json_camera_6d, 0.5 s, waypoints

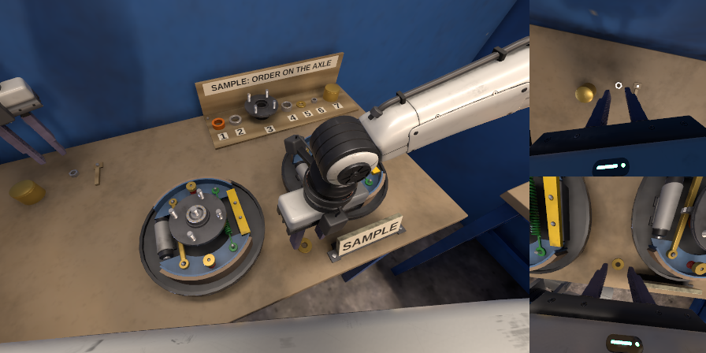R 87 123 468, 0 59 81, 93 -29 21, 47. L -520 -56 555, 0 58 81, 76 -53 38, 34. Base. Head -4 54. Camera 506, 0 -58 -81
{"right": {"position": [0.087, 0.123, 0.468], "rotation": [-0.361, -0.755, 0.547, 0.932, -0.293, 0.212], "gripper": 0.047}, "left": {"position": [-0.520, -0.056, 0.555], "rotation": [-0.649, -0.620, 0.442, 0.761, -0.526, 0.379], "gripper": 0.034}, "base": [0.000, 0.000, 0.000], "head": [-0.074, 0.947]}

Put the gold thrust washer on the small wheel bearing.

{"right": {"position": [0.087, 0.148, 0.502], "rotation": [-0.361, -0.758, 0.544, 0.933, -0.292, 0.212], "gripper": 0.047}, "left": {"position": [-0.520, -0.056, 0.555], "rotation": [-0.649, -0.620, 0.442, 0.761, -0.526, 0.379], "gripper": 0.034}, "base": [0.000, 0.000, 0.000], "head": [-0.074, 0.947]}
